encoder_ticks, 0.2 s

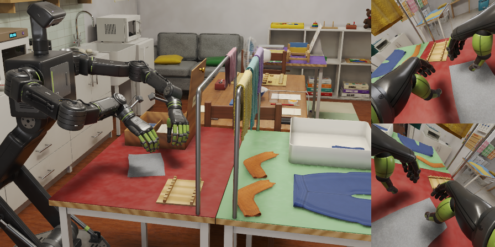R joints 76 29 -93 111 -151 95 -61, 517 -85 881, 25 12 -96, 84 -53 15, 49, tips 14 15 124, 21 79 125, 4 79 125, -12 80 121, -27 81 109. L joints 82 22 -95 67 114 -38 -21, 588 -12 883, -10 -26 -96, -58 80 -15, 50, tips 15 -14 124, 21 -79 125, 4 -80 125, -12 -79 121, -28 -82 109. Torso joints 389. Base. Camera 1046 -1751 1527, -21 93 -30, 97 22 -1
2917,2373,990,3316,327,3132,1355,49,14,15,124,21,79,125,4,79,125,-12,80,121,-27,81,109,2985,2301,967,2810,3348,1615,1811,50,15,-14,124,21,-79,125,4,-80,125,-12,-79,121,-28,-82,109,389,0,0,2048

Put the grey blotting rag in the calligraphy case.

2918,2370,990,3315,328,3136,1356,50,15,15,124,21,79,125,4,79,125,-12,80,121,-27,82,109,2984,2305,968,2813,3348,1615,1810,51,15,-14,124,21,-79,125,4,-80,125,-12,-80,121,-28,-82,109,389,-2,12,2031
